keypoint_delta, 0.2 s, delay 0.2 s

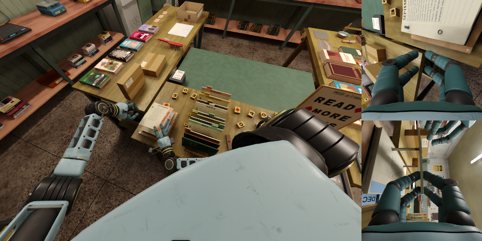R -128 621 310, -40 2 92, -1 -100 1, 0, tips 18 -7 130, 19 7 130, -19 8 130, -19 -6 131. L -274 590 402, 33 80 51, -14 57 -81, 11, tips 19 13 131, 19 -14 131, -19 -14 131, -19 14 131. Base. Head -30 60. Camera 739, 0 87 50, 100 0 0

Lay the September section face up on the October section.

R500503500501509499501510501t500524485i500460466m500460465r500538465 L500500500499503496500497503t500500500i500500500m500500500r500500500 B500500500
